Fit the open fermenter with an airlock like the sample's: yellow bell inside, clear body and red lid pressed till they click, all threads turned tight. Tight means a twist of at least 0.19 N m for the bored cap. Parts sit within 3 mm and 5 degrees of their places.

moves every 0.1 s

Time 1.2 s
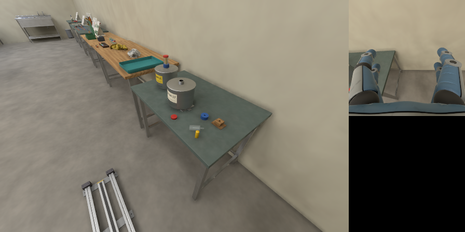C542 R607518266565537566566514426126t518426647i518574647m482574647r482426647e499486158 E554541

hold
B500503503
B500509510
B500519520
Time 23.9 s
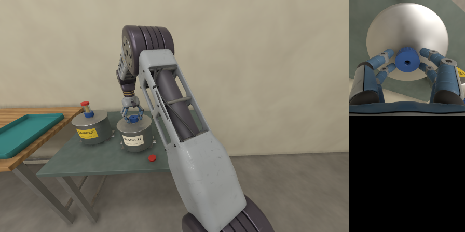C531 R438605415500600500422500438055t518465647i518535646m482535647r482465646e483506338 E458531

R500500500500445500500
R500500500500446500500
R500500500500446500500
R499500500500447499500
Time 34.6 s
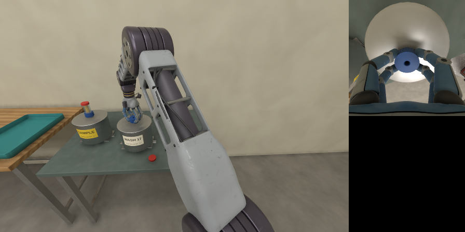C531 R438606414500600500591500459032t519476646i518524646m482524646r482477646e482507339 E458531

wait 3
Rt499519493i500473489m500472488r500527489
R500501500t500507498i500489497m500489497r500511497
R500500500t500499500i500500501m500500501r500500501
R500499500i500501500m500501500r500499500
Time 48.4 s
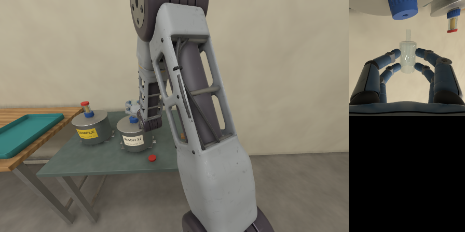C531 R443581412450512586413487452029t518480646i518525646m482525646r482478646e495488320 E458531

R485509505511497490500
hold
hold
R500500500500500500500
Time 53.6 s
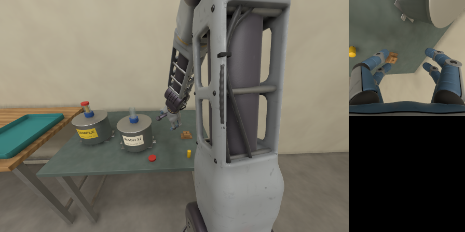C531 R495601400484584553448448568076t518455646i518547646m482546646r482454646e516478305 E458531

R529525487478522523500
R528526487479523525500
R528527486481523526500
R527527485483524526500
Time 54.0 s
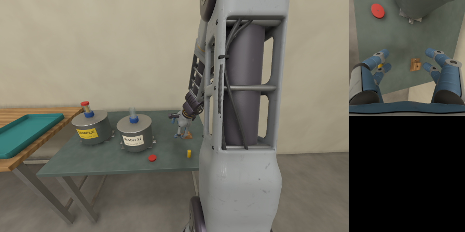C531 R506612394467588535492460591076t518455646i518547646m482546646r482454646e524481314 E458531

R527528484484524526500
R527530483485525526500
R527532482485525526500
R521530484488521521500
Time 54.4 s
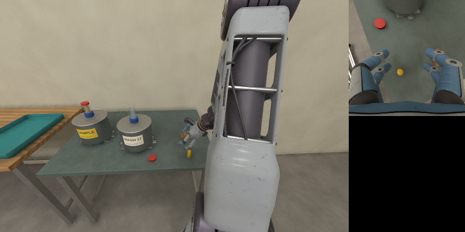C531 R516624386448579532536486592076t518455646i518547646m482546646r482454646e538488326 E458531

R515526489491514514500
R507517494495507508500
R503508498498503503500
hold
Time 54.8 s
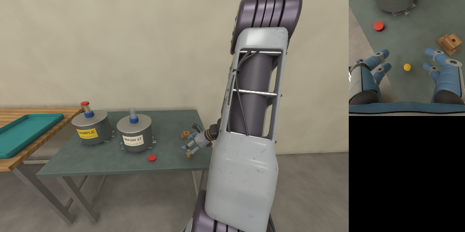C531 R520631383441574533549500587076t518455646i518547646m482546646r482454646e545495333 E458531

hold
R500504501t500501500i500498500m500499500r500502500
R500509501t500505500i500495500m500495500r500505500
R500513500t500508500i500492500m500492500r500508500
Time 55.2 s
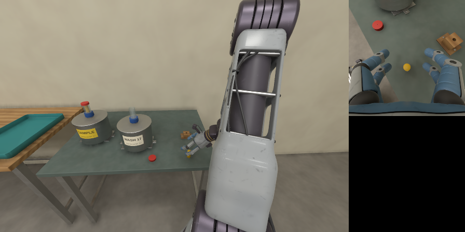C531 R520633384441574533550500587073t518456646i518545646m482545646r482456646e546496334 E458531

R500514500t500510500i500490500m500490500r500510500
R500513500t500511500i500489500m500489500r500511500
R500511500t500511500i500488500m500488500r500512500
R500507500t500511500i500488500m500488500r500512500
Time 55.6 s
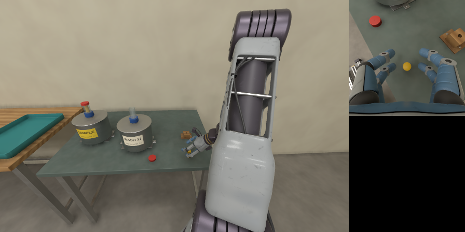C531 R520638384441574533549500587047t518469646i518533646m482532647r482468646e547500338 E458531

R500505500t500511500i500489500m500488500r500512500
Rt500511500i500489500m500488500r500511500
Rt500511500i500489500m500488500r500511500
Rt500504500i500490500m500495500r500505500
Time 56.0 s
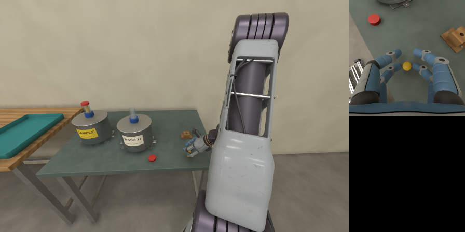C531 R520639383441574533549500587020t518483646i518519646m482518647r482482646e548501339 E458531

Rt500504500i500495500m500495500r500505500
Rt500501500i500499500m500497499r500503499
Rt500504498i500496498m500491497r500508497
Rt500507497i500491496m500487495r500513495
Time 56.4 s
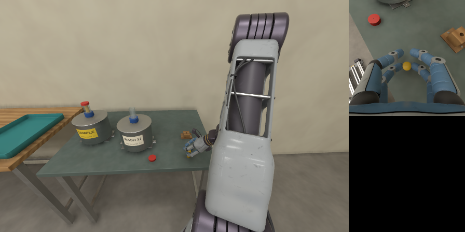C531 R520639383442574533549500587011t518487646i518514646m482517647r482483647e548501339 E458531

Rt500507497i500490496m500485494r500514495
Ri500493497
hold
R499498501i500498499
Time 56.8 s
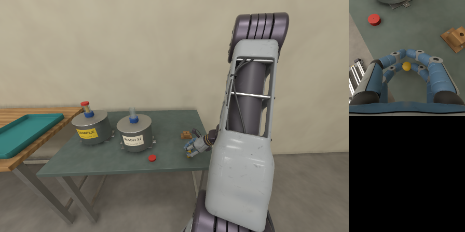C531 R520639383441574533549500587000t518493644i518506643m482515646r482484647e548501339 E458531

R498486502501500499500t500496501i500506502m500495498r500505498
R494472505503499498500t500496501
R484459512502498497500t500498501i500503501m500493497r500507497
R472453522499497496500t500503499i500496498m500488495r500513495
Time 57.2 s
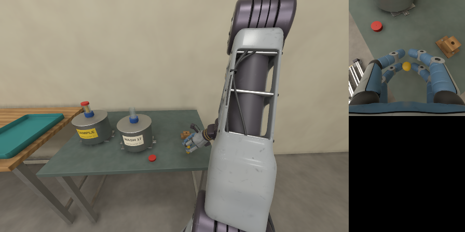C531 R517629386443575534548497587006t518489645i518511644m482516646r482483646e542493332 E458531

R463449528496498494500t500505498i500493497m500486495r500514495
R458449529495501493500
R456451527495505493500i500497499
R455454526496508493500t500499501i500502501m500491497r500510497
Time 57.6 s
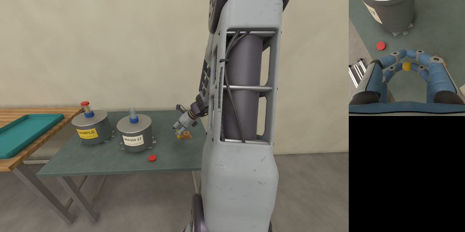C531 R501609398451582530549497587000t518493643i518506642m482515646r482483646e527484319 E458531

R455457524497511493500t500496502i500506503m500496499r500505499
R454459521499513494500t500497501i500504502m500494498r500507498
R453461518501515496500t500502499i500497499m500488496r500513495
R452462517502516499500t500505498i500494497m500487495r500515494
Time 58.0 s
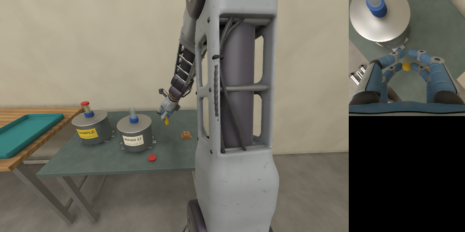C531 R482592407464586535562494578004t518490644i518510644m482515646r482483647e517480310 E458531

R449462516504517502500
R447463514506517504500m500487495r500514495
R443464512507516507500t500498501i500501501m500491497r500510497
R441465511507514510500t500495502i500506503m500495499r500505499
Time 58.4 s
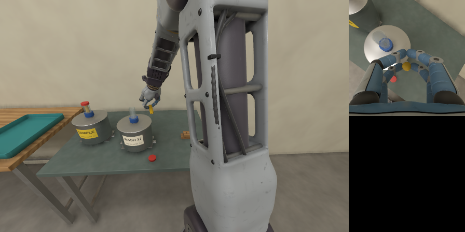C531 R461577413470582549579492561000t518493644i518507643m482515646r482483646e510479305 E458531

R443470508506510511500i500506502
R449478505505507510500t500501500i500500499m500491497r500510497
R461493503503504507500t500505498i500493497m500486495r500515495
R474505502500502504500m500486494r500514494
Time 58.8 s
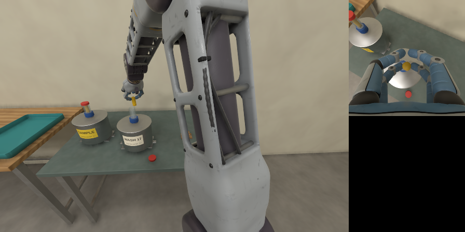C531 R440568416466574558585498552001t518492644i518509643m482515647r482483647e503480305 E458531

R488508501
Ri500498499
Rt500496501i500506502m500496498r500505498
R500500500t500496502
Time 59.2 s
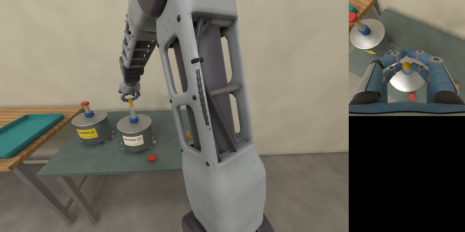C531 R437570417465574558586500551000t518492644i518507643m482515646r482483646e502481307 E458531

Rt500498501i500503501m500493498r500508498
R500503501t500504498i500495498m500487495r500513495
R500506501i500493498m500486495r500514495
R500510501i500494498
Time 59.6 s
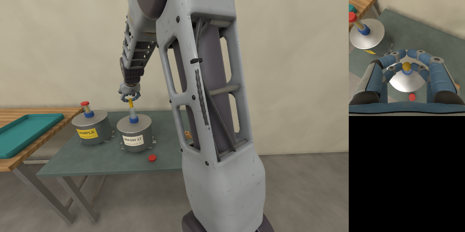C531 R437571417465574558586500551000t518493643i518507643m482515646r482483646e501481307 E458531

R500510501i500497499
R500511500t500499501i500502501m500491497r500510497
R500510500t500496502i500506502m500495499r500505499
R500510500
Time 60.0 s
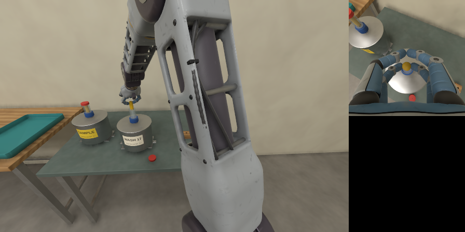C531 R437575417465574558586500551001t518491644i518508644m482515646r482483647e500482309 E458531

R500509500t500501500i500500499m500491497r500510497
R500508500t500505498i500493497m500486494r500515494
R500508500
R500507499i500496499m500487495
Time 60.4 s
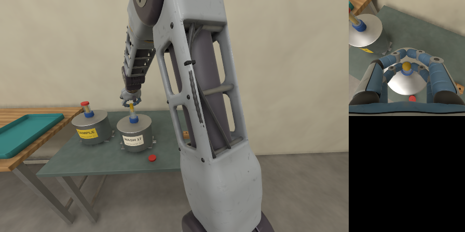C531 R437579417465574558586500551000t518493644i518506643m482515646r482484647e499482311 E458531

R501505499m500487495
R500503500t500495502i500506503m500496499r500505499
Ri500506502r500505498
Rt500498501i500503501m500493498r500507498
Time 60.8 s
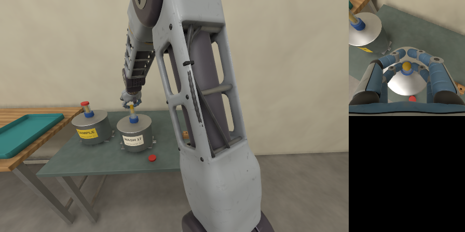C531 R437580417465574558586500551005t518489645i518510645m482516647r482483647e499483311 E458531

Rt500504498i500495498m500488495r500512495
Ri500493497m500486495r500514495
Rt500497500i500502500m500494497r500506497
R500501500t500482503i500518503m500509500r500492500
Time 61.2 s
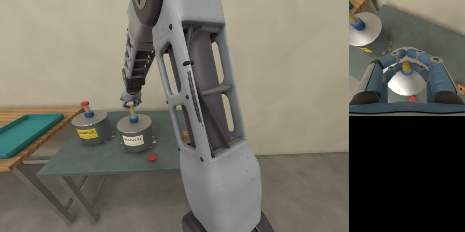C531 R437580417465574558586500551000t518491644i518507643m482515646r482483646e499483311 E458531

R500500500t500474502i500527503m500519500r500482500
R500499500t500479501i500523502m500521500r500481500
R500496500i500514501m500514500
R500494500m500506500r500495500
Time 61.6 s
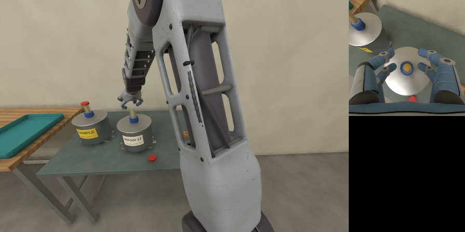C531 R437580417465574558586500551051t518466646i518533646m482535646r482466646e499483311 E458531

R500489500m500501500
R500486500
R501489499
hold
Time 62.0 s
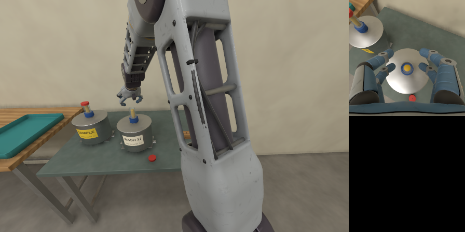C531 R437575417465574558586500551054t518465646i518535647m482536646r482464647e500482309 E458531

hold
hold
hold
R509504489498502500500t500498500i500502500m500502500r500498500
R519508477495504499500t500497500i500503500m500503500r500497500
